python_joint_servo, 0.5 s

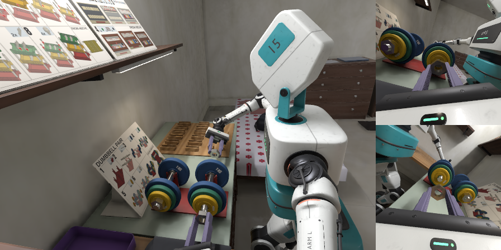R joints 80 80 -104 100 -10 67 -138, 377 -210 100, -2 98 -21, 89 11 45, 44. L joints 54 80 -86 96 0 74 -95, 363 224 97, 1 -100 0, -89 -1 45, 44. Torso joints 267. Base. Camera 220 764 695, 26 -88 -40, -97 -24 -10
right.servo_j([1.392, 1.405, -1.814, 1.751, -0.171, 1.166, -2.406])
right.gripper.move(0.044)
left.servo_j([0.949, 1.402, -1.502, 1.675, -0.004, 1.289, -1.655])
left.gripper.move(0.044)
torso.move(0.267)
base.move(0.000, 0.000, 0.000)

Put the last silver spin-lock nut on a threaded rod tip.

right.servo_j([1.237, 1.270, -1.800, 1.848, 0.070, 1.010, -2.632])
right.gripper.move(0.030)
left.servo_j([0.950, 1.404, -1.501, 1.677, -0.002, 1.290, -1.653])
left.gripper.move(0.030)
